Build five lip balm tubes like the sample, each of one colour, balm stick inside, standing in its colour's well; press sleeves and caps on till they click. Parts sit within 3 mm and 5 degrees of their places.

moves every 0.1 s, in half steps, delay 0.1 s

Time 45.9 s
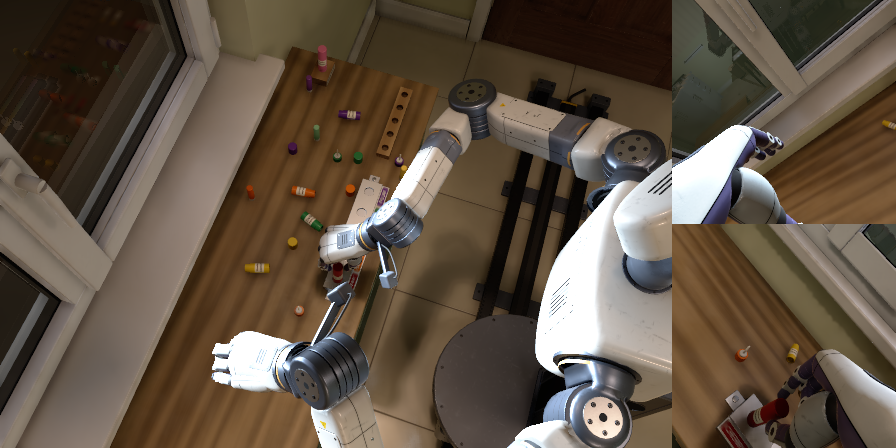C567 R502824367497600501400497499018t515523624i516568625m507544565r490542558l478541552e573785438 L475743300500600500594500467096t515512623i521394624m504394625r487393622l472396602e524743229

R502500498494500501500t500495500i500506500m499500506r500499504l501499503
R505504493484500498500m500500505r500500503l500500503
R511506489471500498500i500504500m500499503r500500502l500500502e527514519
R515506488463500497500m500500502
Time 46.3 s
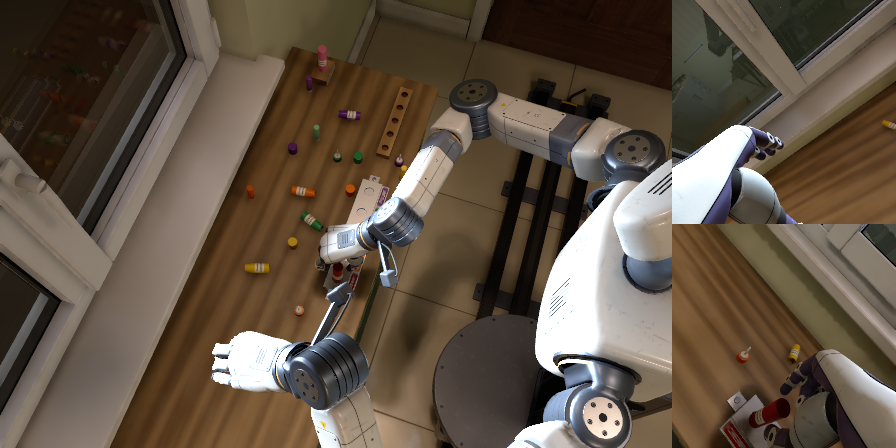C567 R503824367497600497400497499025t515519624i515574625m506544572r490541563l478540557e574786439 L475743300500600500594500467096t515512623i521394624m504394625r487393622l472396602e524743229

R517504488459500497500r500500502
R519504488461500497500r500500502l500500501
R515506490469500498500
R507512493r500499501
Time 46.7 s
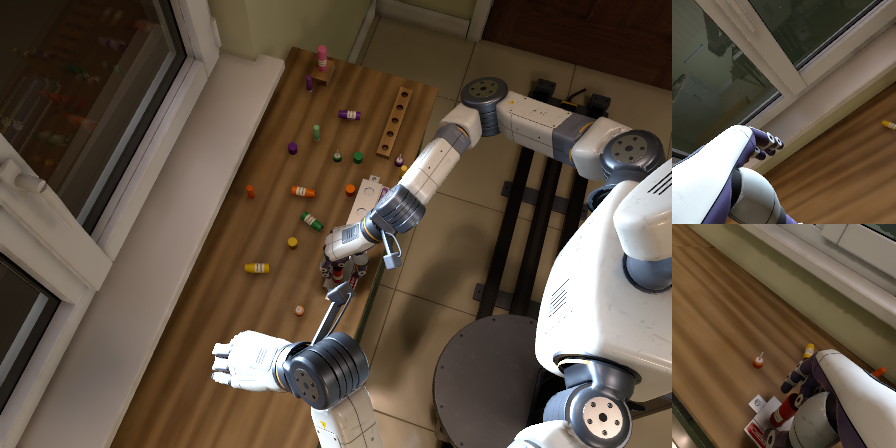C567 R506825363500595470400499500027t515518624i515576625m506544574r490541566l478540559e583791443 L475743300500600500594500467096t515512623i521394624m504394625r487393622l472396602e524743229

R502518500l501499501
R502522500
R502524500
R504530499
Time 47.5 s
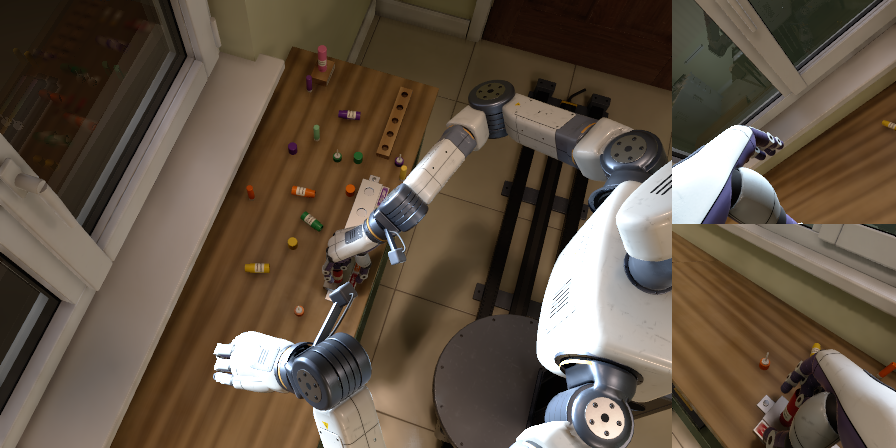C567 R506828362497594466400496500027t515518624i515576625m506544572r490540566l479539560e585793443 L476742300500600500594500467096t515512623i521394624m504394625r487393622l472396602e524743229

R506526499
R504512499m501499503
R504492499
R502466500m501500503e487476506
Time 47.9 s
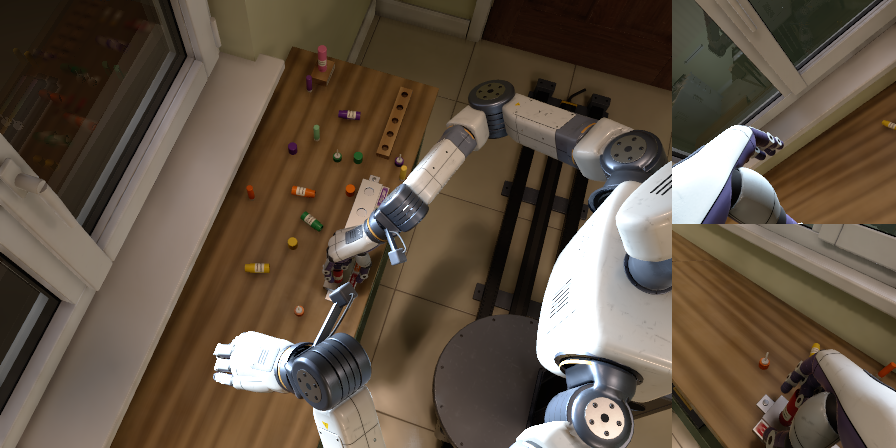C567 R507827362497594467400497500027t515518624i515576625m506543574r490540566l479539560e585793443 L475743300500600500594500467096t515512623i521394624m504394625r487393622l472396602e524743229

R500456500
Rm499501499
R502490500
hold
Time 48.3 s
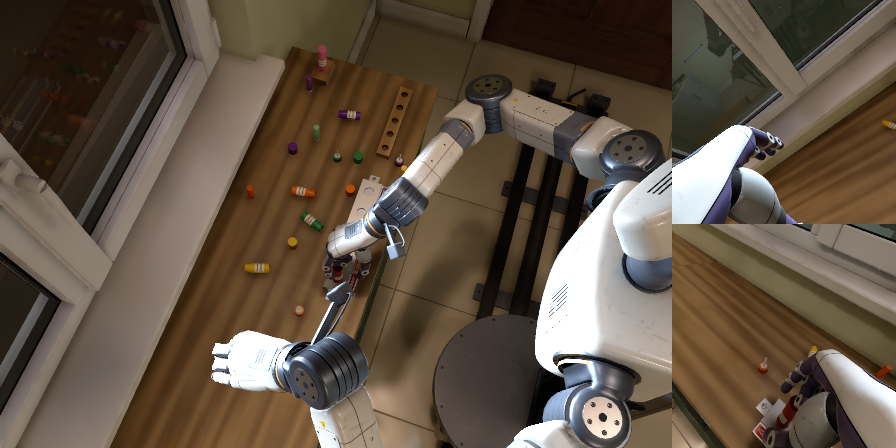C567 R507821362500594466400500500027t515518624i515576625m506543575r490540566l479539560e583789444 L475743300500600500594500467096t515512623i521394624m504394625r487393622l472396602e524743229

hold
R481504490502496500500
R461510479504492499500t500505499i500495499m500500499r500500499l500500499
R437516466510488501500t500503500i500497500r500501500l500501500
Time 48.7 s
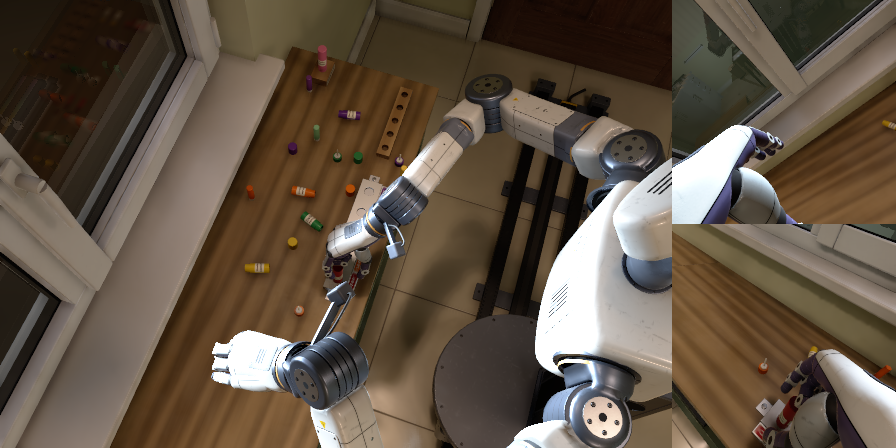C567 R506821362500594466400500499027t515518624i515576625m506544575r490540566l479539560e582789444 L475743300500600500594500467096t515512623i521394624m504394625r487393622l472396602e524743229

R422520460514484502500t500505500i500495500r500500499l500500499
R416522457514482502500t500501501i500499501r499500500l500500501
R416522457514482502500t500505499i500494499r500500499l500500499
R431522465512486502500t500499500i500501500m500500501r500500501l500500501
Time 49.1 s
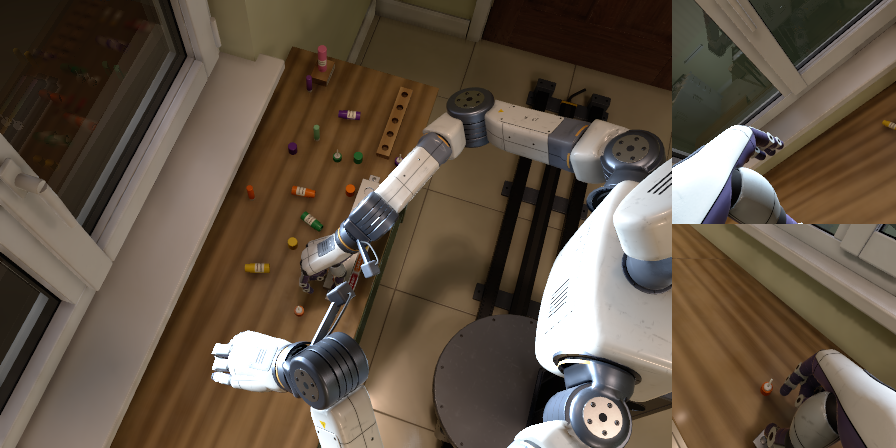C567 R493825355503596474401500489021t515522624i515572625m506544574r490540566l479539559e570788433 L475743300500600500594500467096t515512623i521394624m504394625r487393622l472396602e524743229

R450518474508490503500i500501500
R474512487
hold
hold
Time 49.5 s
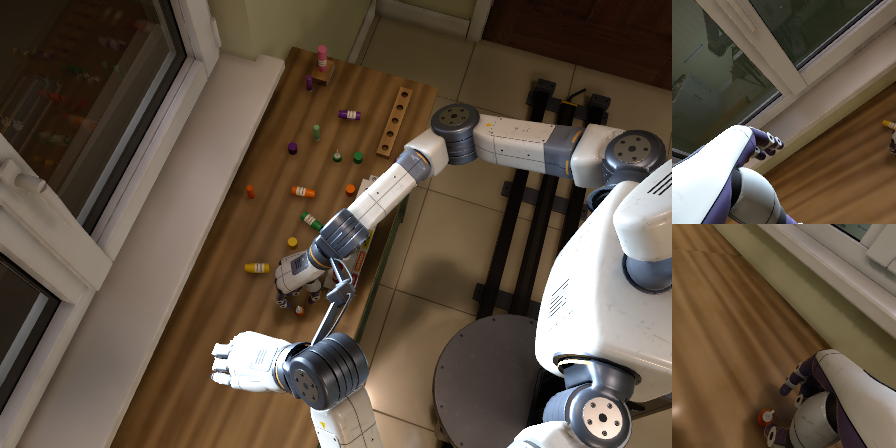C567 R482829350504598480402500482021t515522624i515572625m506543574r490540567l479539560e563786424 L475743300500600500594500467096t515512623i521394624m504394625r487393622l472396602e524743229

hold
hold
R500518500
R500536500
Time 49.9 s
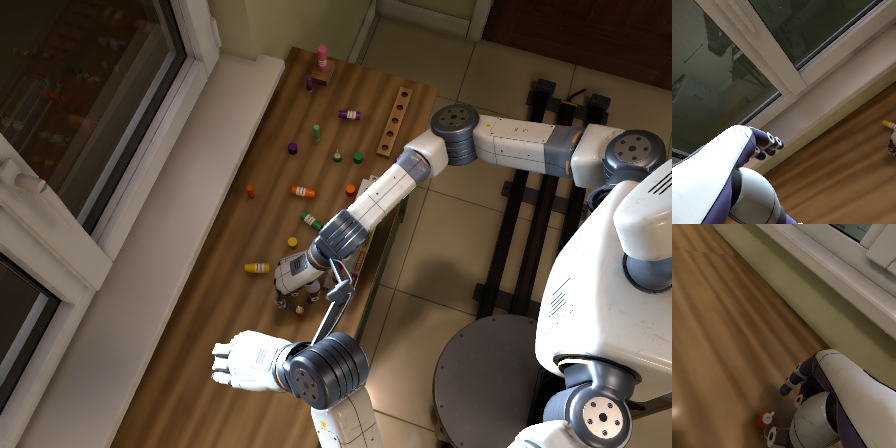C567 R482829350503598480402500482021t515521624i516572625m506543574r490540567l479539560e563786424 L475743300500600500594500467096t515512623i521394624m504394625r487393622l472396602e524743229

R500550500e505516493
R500550500
R500542500
R500532500t500505500i499495500
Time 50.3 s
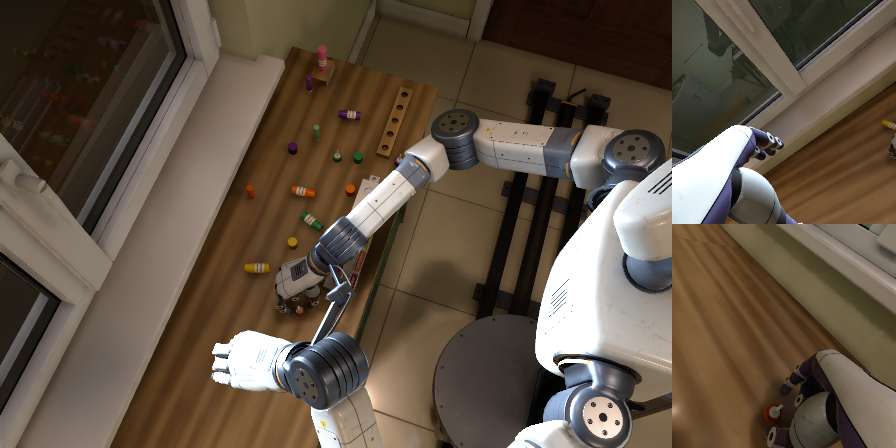C567 R482838350504598480402500482021t515521624i516572625m506543574r490540567l479539560e564789422 L475743300500600500594500467096t515512623i521394624m504394625r487393622l472396602e524743229

R500520500
R500510500i500495500
R500504500t500504500i500494500
Ri500494500
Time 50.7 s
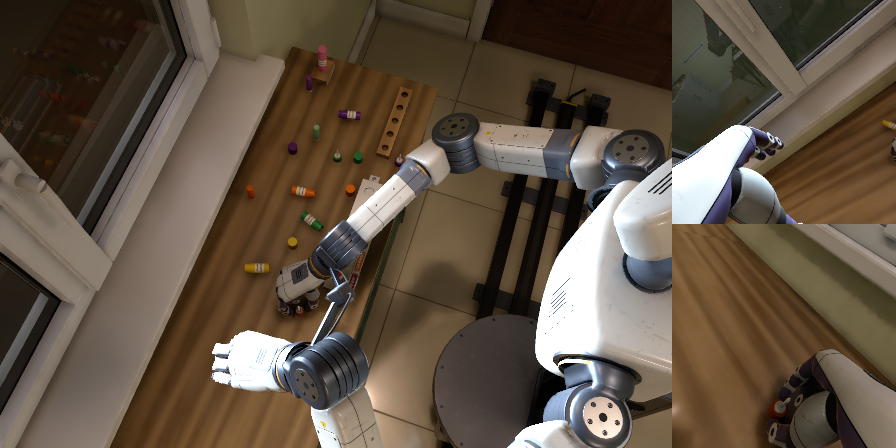C567 R482841350503598480402500482014t515526624i515567626m506543574r490540567l479539560e565791422 L475743300500600500594500467096t515512623i521394624m504394625r487393622l472396602e524743229

Rt500504500i500494500
Rt500504500i501494500
Rt500499500i500497500
R500488500t500505499i501493498m500500499r500500499l500500499
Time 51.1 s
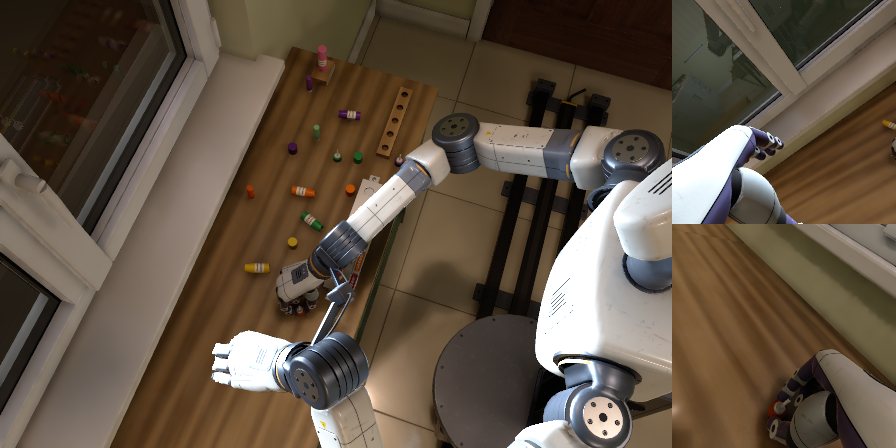C567 R482841350503598480402500482009t515529625i515562626m506543575r490540567l479539560e565791422 L475743300500600500594500467096t515512623i521394624m504394625r487393622l472396602e524743229

R500470502t501511497i502489496m500500497r500500497l501500497
R502440504t501516496i502486495
R505414507i502488495m500500497r500500497l501501497
R512398517t502516495i502487495m500500497r500500497l501500497e492452531
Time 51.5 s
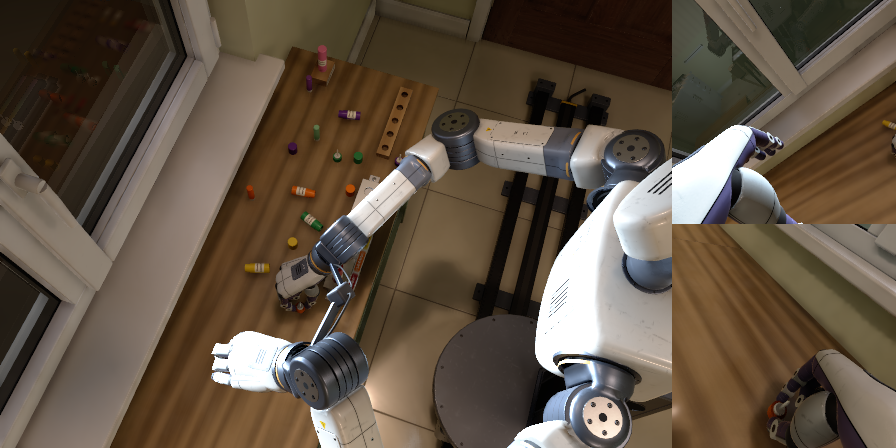C567 R482834350503598480402499482008t515529624i516560625m506544572r490540564l479539557e564789423 L475743300500600500594500467096t515512623i521394624m504394625r487393622l472396602e524743229

R521392525m500500497r500500497e499448542
R536406544i502486496m500500497r500500497l500500498e515456556
R550428562e535470568
R563462579t502514496m500500497r500500497l500500498e556486577
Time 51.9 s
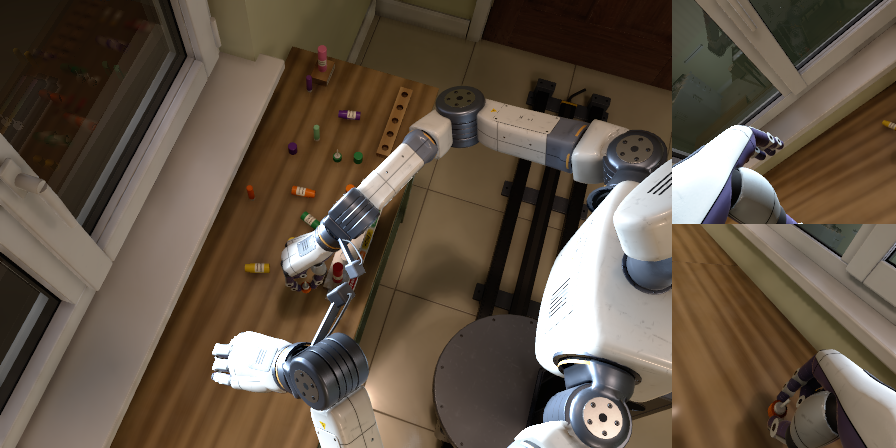C567 R487815356503598480402499482007t515530624i515561626m506544568r490540560l479539554e564780430 L475743300500600500594500467096t515512623i521394624m504394625r487393622l472396602e524743229

R570494586500500500500e573498581
R571528583m500500497r500501498l500501498
R565554578
R552574562m500500497r499501499
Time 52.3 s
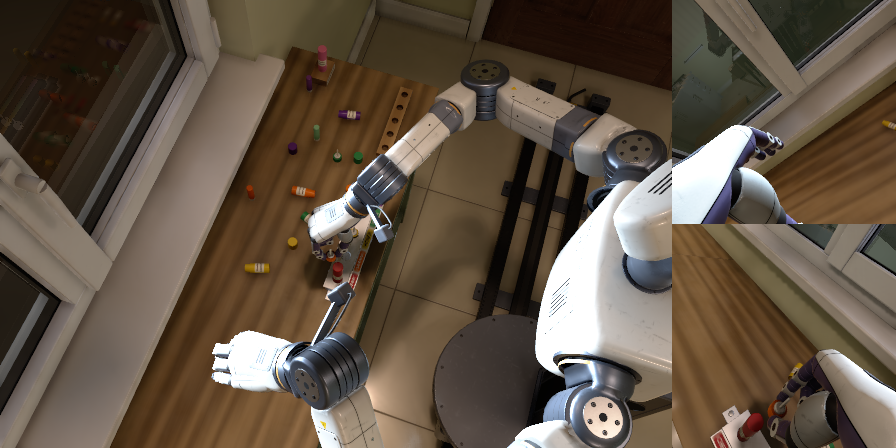C567 R500814372502598480402499482007t515530624i515561626m506544565r491540558l479540552e577779446 L475743300500600500594500467096t515512623i521394624m504394625r487393622l472396602e524743229

R536588544
R522584527m500501498r500501499l500501499
R512572515500500500500
R505546505
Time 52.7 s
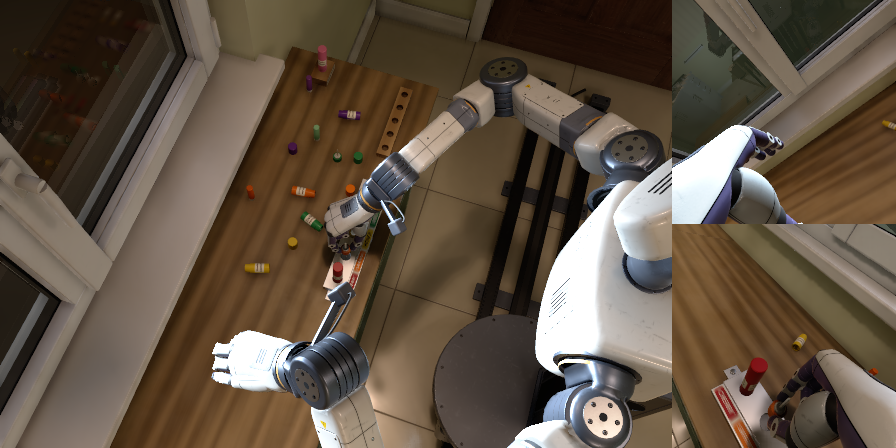C567 R507830380503598480402499482007t515530624i515561626m506545563r490541557l478541551e590785452 L475743300500600500594500467096t515512623i521394624m504394625r487393622l472396602e524743229

Rr499501499
hold
R500500498
hold
hold
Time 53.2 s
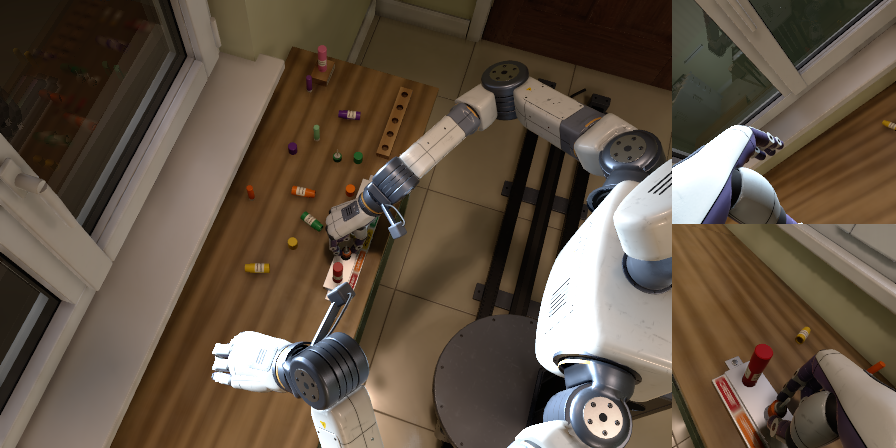C567 R507834381502598480402499482008t515530624i515561626m506545563r490542556l478541551e591788451 L475743300500600500594500467096t515512623i521394624m504394625r487393622l472396602e524743229

hold
R500510502498500500500
R498520502
R498522502498500500500
R498516500t501510497i502488496r500501500
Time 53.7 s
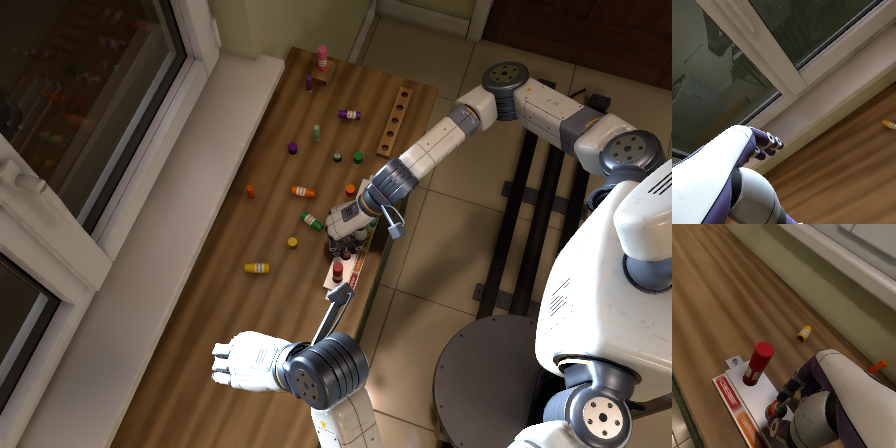C567 R507836381502598479402499482008t515530624i515561626m506545563r490542556l478541551e592789451 L475743300500600500594500467096t515512623i521394624m504394625r487393622l472396602e524743229

R500510500t501503499i501496499
Rt500499500i500501500r500499500
Rt500497500i499503500r500499500
Rt500495500i499505500
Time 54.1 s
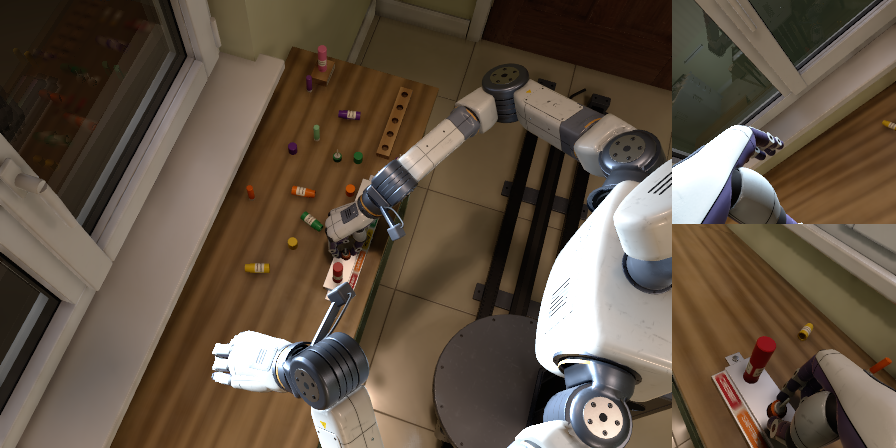C567 R507838381502598478402498482009t515529624i516561626m506545563r490542556l478541551e592790451 L475743300500600500594500467096t515512623i521394624m504394625r487393622l472396602e524743229

R500504500t500492500i499510499m500499505r500500503l500500503
Rt500491500i500510499m500499504r500499504l500499503
Rt500491501i500508499m500499508r500499507l501498506
R500494500500500502500t499489501i500504500l500499503
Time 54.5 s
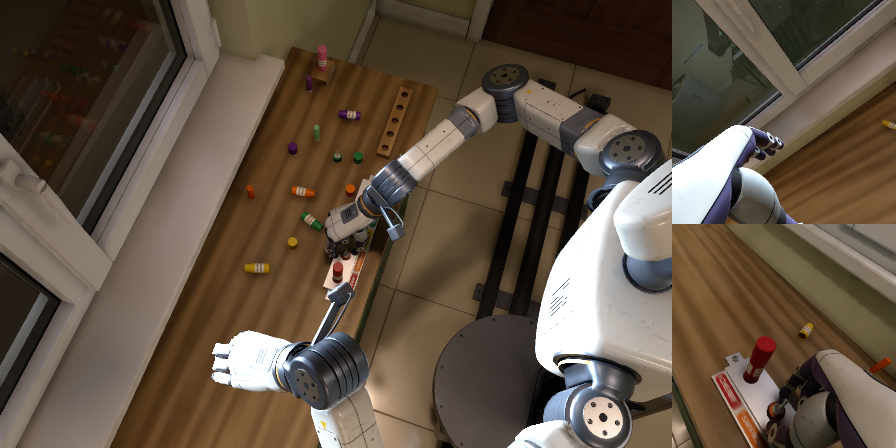C567 R507838381502598478402498482018t515524623i515570625m506544566r490541559l478541553e592790451 L475743300500600500594500467096t515512623i521394624m504394625r487393622l472396602e524743229

R501476504502498502500t499489501i500501501m500500506r500500504l500500503e497482508
R495456511507490507500t499493500r500500502l500500502
R487446522514478512500t500504500i500499500r500500502
R482452535518466518500i501497500m500500501l501499502
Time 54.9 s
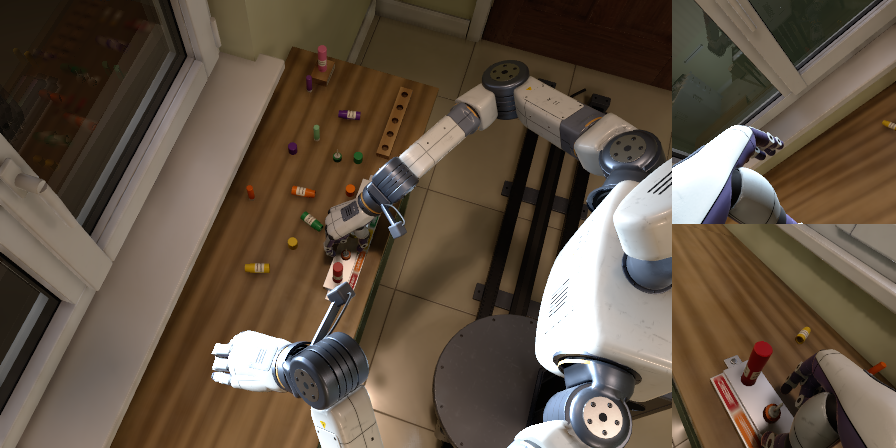C567 R507834382501598480402497480031t514513624i515574626m506544573r490541564l478540557e592787452 L475743300500600500594500467096t515512623i521394624m504394625r487393622l472396602e524743229

R476462546523458521500t501511499i501493498m500500499r500500499l501500500
R473476554527454525500t500502500i500498500m500500501r500500501l501500501
R471486556530452526500t500506499i500494499m500500499r500500499l501500500
R473496556530450526500t500498501i499503501m500500501r500500501l500500501
